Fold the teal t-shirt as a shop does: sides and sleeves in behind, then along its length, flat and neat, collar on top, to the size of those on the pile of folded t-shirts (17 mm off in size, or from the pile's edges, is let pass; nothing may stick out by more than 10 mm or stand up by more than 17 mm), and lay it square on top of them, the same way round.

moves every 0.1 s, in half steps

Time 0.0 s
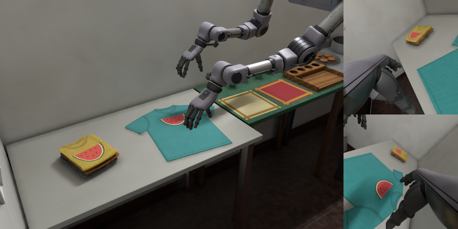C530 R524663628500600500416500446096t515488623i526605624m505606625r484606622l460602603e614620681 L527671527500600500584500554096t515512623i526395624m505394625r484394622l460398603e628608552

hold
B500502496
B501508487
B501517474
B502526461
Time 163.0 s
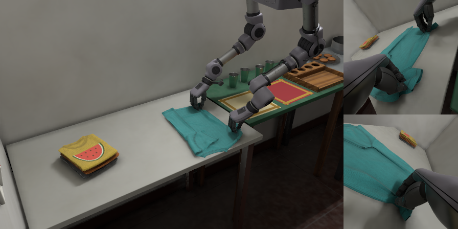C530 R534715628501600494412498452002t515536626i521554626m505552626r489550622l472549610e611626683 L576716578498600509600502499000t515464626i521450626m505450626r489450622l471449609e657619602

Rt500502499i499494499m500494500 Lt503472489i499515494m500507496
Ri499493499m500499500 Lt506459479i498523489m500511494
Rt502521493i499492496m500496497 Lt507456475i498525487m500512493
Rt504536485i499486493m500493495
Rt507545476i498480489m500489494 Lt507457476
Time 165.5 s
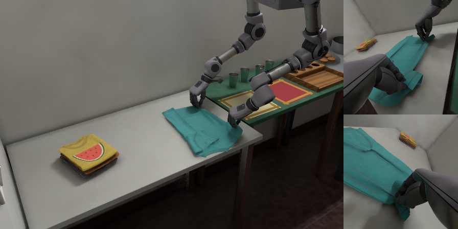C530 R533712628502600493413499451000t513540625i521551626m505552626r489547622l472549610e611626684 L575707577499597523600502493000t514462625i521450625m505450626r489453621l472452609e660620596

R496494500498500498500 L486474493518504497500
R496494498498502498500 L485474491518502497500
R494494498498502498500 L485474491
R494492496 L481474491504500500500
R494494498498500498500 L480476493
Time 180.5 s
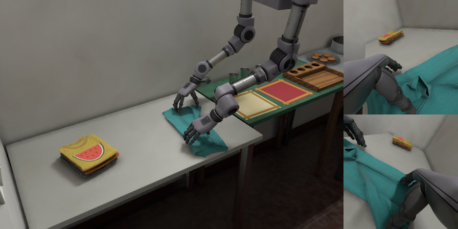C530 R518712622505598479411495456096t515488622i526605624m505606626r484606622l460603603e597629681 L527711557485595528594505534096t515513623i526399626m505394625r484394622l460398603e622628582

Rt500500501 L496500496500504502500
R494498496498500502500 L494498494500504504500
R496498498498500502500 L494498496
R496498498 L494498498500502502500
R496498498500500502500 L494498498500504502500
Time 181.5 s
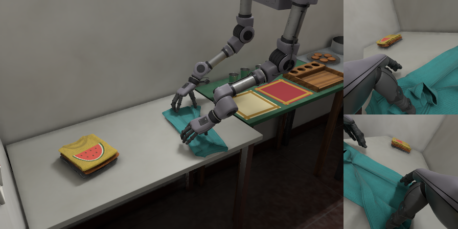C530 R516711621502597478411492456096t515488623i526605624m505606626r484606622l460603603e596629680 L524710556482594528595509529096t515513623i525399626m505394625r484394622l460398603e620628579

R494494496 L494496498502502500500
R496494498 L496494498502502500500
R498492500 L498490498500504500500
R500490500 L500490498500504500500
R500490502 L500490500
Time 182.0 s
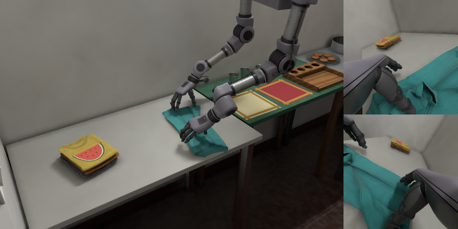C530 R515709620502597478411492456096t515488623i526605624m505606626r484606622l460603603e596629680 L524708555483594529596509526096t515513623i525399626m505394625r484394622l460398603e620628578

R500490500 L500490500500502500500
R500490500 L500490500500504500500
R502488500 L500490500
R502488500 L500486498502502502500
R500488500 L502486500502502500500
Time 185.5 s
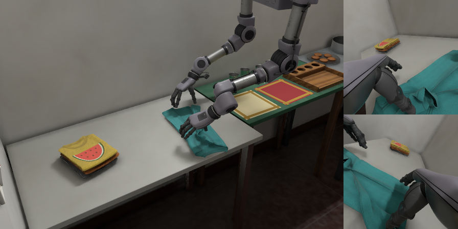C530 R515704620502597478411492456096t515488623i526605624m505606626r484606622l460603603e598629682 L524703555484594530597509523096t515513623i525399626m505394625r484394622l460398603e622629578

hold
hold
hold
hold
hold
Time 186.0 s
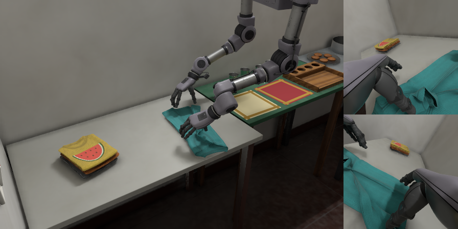C530 R515704620502597478411492456096t515488623i526605624m505606626r484606622l460603603e598629682 L524703555484594530597509523096t515513623i525399626m505394625r484394622l460398603e622629578

hold
hold
hold
hold
hold
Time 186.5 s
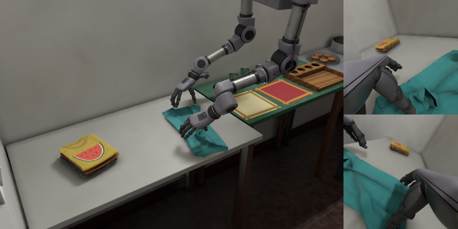C530 R515704620502597478411492456096t515488623i526605624m505606626r484606622l460603603e598629682 L524703555484594530597509523096t515513623i525399626m505394625r484394622l460398603e622629578

hold
hold
hold
hold
hold
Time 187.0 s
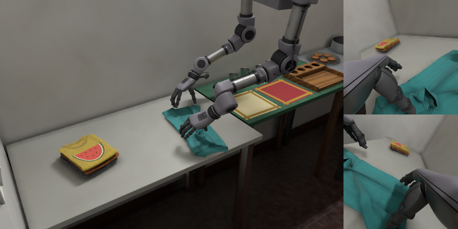C530 R515704620502597478411492456096t515488623i526605624m505606626r484606622l460603603e598629682 L524703555484594530597509523096t515513623i525399626m505394625r484394622l460398603e622629578

hold
hold
hold
hold
hold
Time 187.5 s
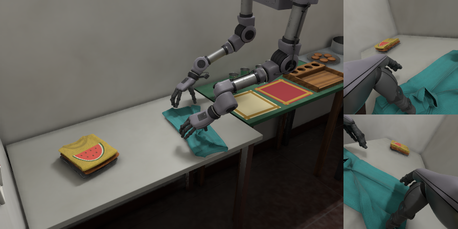C530 R515704620502597478411492456096t515488623i526605624m505606626r484606622l460603603e598629682 L524703555484594530597509523096t515513623i525399626m505394625r484394622l460398603e622629578

hold
hold
hold
hold
hold
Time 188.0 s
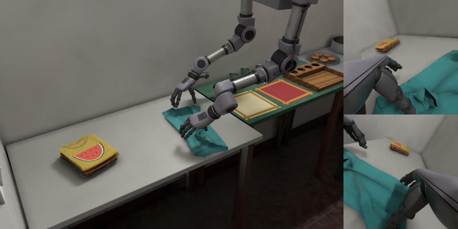C530 R515704620502597478411492456096t515488623i526605624m505606626r484606622l460603603e598629682 L524703555484594530597509523096t515513623i525399626m505394625r484394622l460398603e622629578

hold
hold
hold
hold
hold
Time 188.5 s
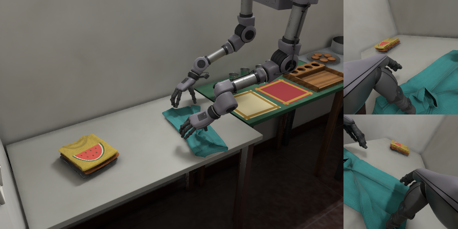C530 R515704620502597478411492456096t515488623i526605624m505606626r484606622l460603603e598629682 L524703555484594530597509523096t515513623i525399626m505394625r484394622l460398603e622629578

hold
hold
hold
hold
hold
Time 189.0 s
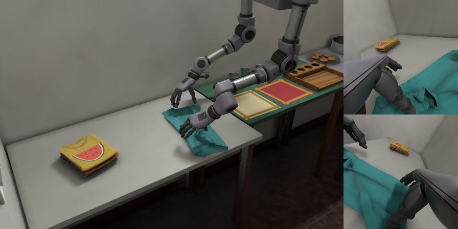C530 R515704620502597478411492456096t515488623i526605624m505606626r484606622l460603603e598629682 L524703555484594530597509523096t515513623i525399626m505394625r484394622l460398603e622629578

hold
hold
hold
hold
hold
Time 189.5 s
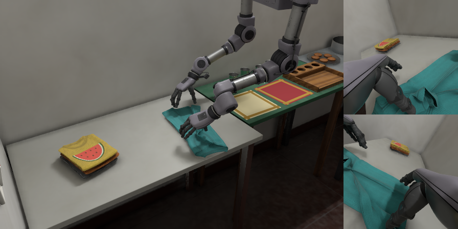C530 R515704620502597478411492456096t515488623i526605624m505606626r484606622l460603603e598629682 L524703555484594530597509523096t515513623i525399626m505394625r484394622l460398603e622629578

hold
hold
hold
hold
hold
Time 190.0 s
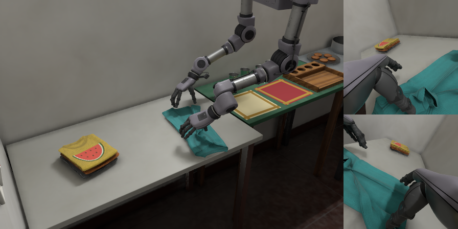C530 R515704620502597478411492456096t515488623i526605624m505606626r484606622l460603603e598629682 L524703555484594530597509523096t515513623i525399626m505394625r484394622l460398603e622629578

hold
hold
hold
hold
hold
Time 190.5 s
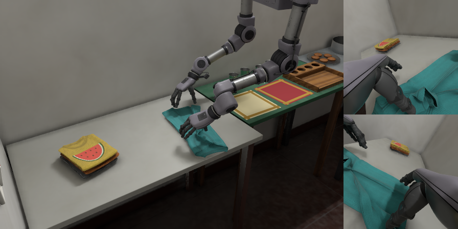C530 R515704620502597478411492456096t515488623i526605624m505606626r484606622l460603603e598629682 L524703555484594530597509523096t515513623i525399626m505394625r484394622l460398603e622629578

hold
hold
hold
hold
hold
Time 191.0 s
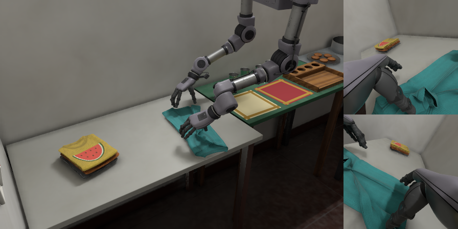C530 R515704620502597478411492456096t515488623i526605624m505606626r484606622l460603603e598629682 L524703555484594530597509523096t515513623i525399626m505394625r484394622l460398603e622629578

hold
hold
hold
hold
hold
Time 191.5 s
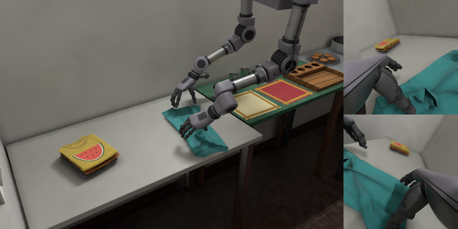C530 R515704620502597478411492456096t515488623i526605624m505606626r484606622l460603603e598629682 L524703555484594530597509523096t515513623i525399626m505394625r484394622l460398603e622629578

hold
hold
hold
hold
hold
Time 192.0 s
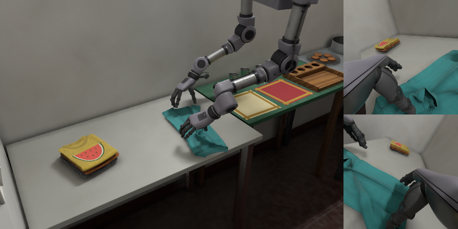C530 R515704620502597478411492456096t515488623i526605624m505606626r484606622l460603603e598629682 L524703555484594530597509523096t515513623i525399626m505394625r484394622l460398603e622629578

hold
hold
hold
hold
hold
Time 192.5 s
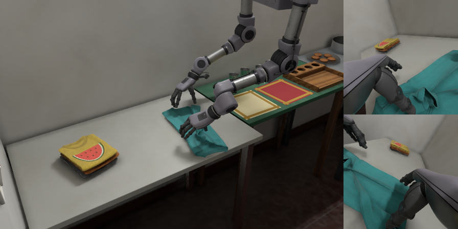C530 R515704620502597478411492456096t515488623i526605624m505606626r484606622l460603603e598629682 L524703555484594530597509523096t515513623i525399626m505394625r484394622l460398603e622629578

hold
hold
hold
hold
hold
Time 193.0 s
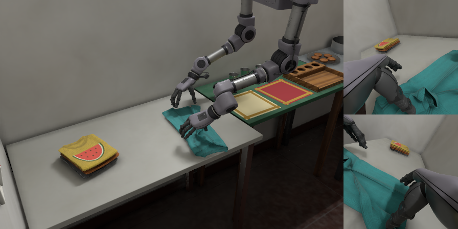C530 R515704620502597478411492456096t515488623i526605624m505606626r484606622l460603603e598629682 L524703555484594530597509523096t515513623i525399626m505394625r484394622l460398603e622629578

hold
hold
hold
hold
hold
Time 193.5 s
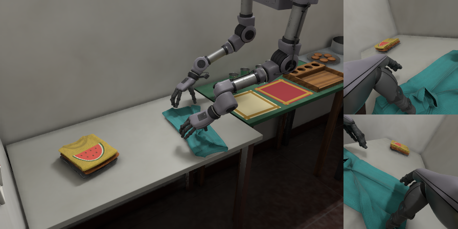C530 R515704620502597478411492456096t515488623i526605624m505606626r484606622l460603603e598629682 L524703555484594530597509523096t515513623i525399626m505394625r484394622l460398603e622629578

hold
hold
R507498491498496502500 L506498502498504504500
R517496483498490502500 L514496501496508506500
R525496476498486502500 L520498499495508508500
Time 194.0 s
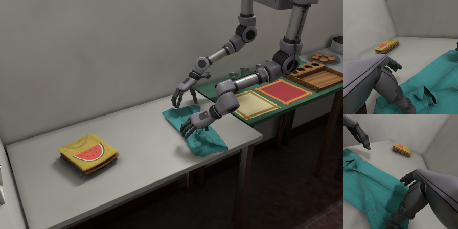C530 R517704618502597477413490452096t515488623i526605624m505606626r484606622l460603603e599628681 L525702555482594529597512519096t515513623i525399626m505394625r484394622l460398603e623629578

R524498474496484502500 L520498499493510511500
R524498474496482504500 L518498499493512512500
R526498472496482504500 L520498497493512512500
R528498472496482504500 L518498497493512514500
R526498472496480502500 L516500499491512515500
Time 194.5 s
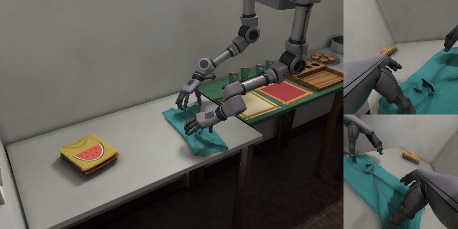C530 R524703611502597474422486439096t515488623i526605624m505606626r484606622l460603603e602628677 L530701555474593525597525508096t515513623i525399626m505394625r484394622l460398603e630629576

R524498472494480502500 L514502497491512515500
R522500472494480504500 L510500497493512512500
R522500474496480504500 L508502495493512511500
R521502477496482502500 L508506495495508508500
R515512481498488500500 L504516496
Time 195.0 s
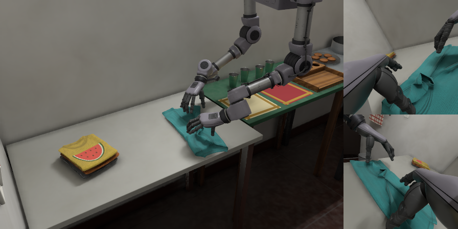C530 R530703604505596471434481427096t515488623i526605624m505606626r484606622l460603603e603628673 L532702554467592521594534497096t515513623i525399626m505394625r484394622l460398603e634629572

R513526483 L502524496
R511534483 L500528496
R511536487 L498526498
R508524493 L494516500
L488506501
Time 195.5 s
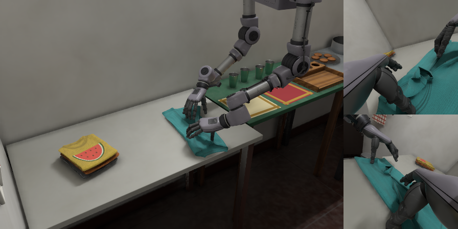C530 R532710601505596471435481426096t515488623i526605624m505606626r484606622l460603603e601628669 L531708553467592521594534497096t515513623i525399626m505394625r484394622l460398603e631629569

L484502501
L482500499
L482500499500502500500
L480500499
L478500499
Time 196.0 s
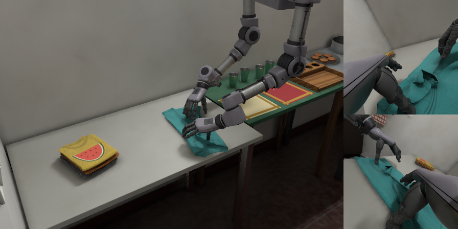C530 R532710601505596472435482426096t515488623i526605624m505606626r484606622l460603603e601628669 L526708553467592522594534496096t515513623i525399626m505394625r484394622l460398603e626629569

R498500500 L478500499
L478500499
L478500497
L482500499
L482498499
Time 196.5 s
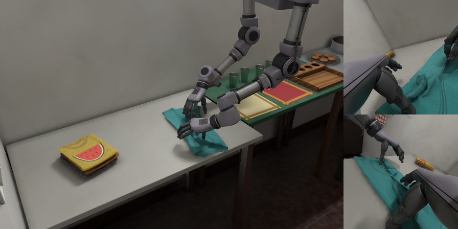C530 R532710601505596472435482426096t515488623i526605624m505606626r484606622l460603603e601628669 L521708553467592522594534496096t515513623i525399626m505394625r484394622l460398603e621628568

L484498499
L486498499
hold
L498500500
hold
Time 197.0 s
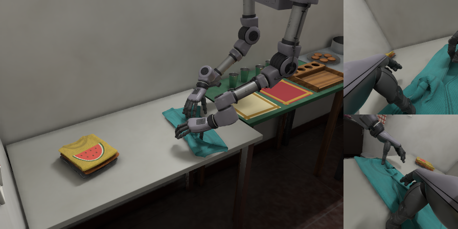C530 R532710601505596472435482426096t515488623i526605624m505606626r484606622l460603603e601628669 L519708553467592522594534496096t515513623i525399626m505394625r484394622l460398603e618628568

hold
hold
hold
hold
hold
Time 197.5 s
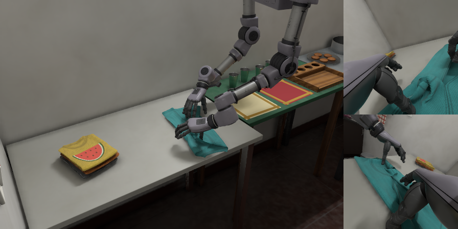C530 R532710601505596472435482426096t515488623i526605624m505606626r484606622l460603603e601628669 L519708553467592522594534497096t515513623i525399626m505394625r484394622l460398603e618628568

hold
hold
hold
hold
hold
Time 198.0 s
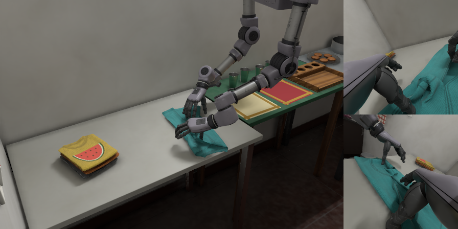C530 R532710601505596472435482426096t515488623i526605624m505606626r484606622l460603603e601628669 L519708553467592522594534497096t515513623i525399626m505394625r484394622l460398603e618628568

hold
hold
hold
hold
hold
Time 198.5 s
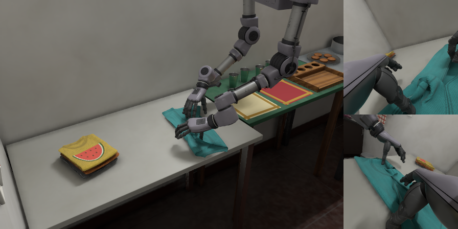C530 R532710601505596472435482426096t515488623i526605624m505606626r484606622l460603603e601628669 L519708553467592522594534497096t515513623i525399626m505394625r484394622l460398603e618628568

hold
hold
hold
hold
hold
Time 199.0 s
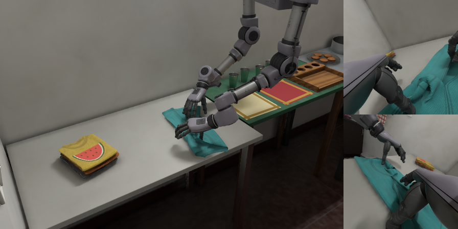C530 R532710601505596472435482426096t515488623i526605624m505606626r484606622l460603603e601628669 L519708553467592522594534497096t515513623i525399626m505394625r484394622l460398603e618628568

hold
hold
hold
hold
hold
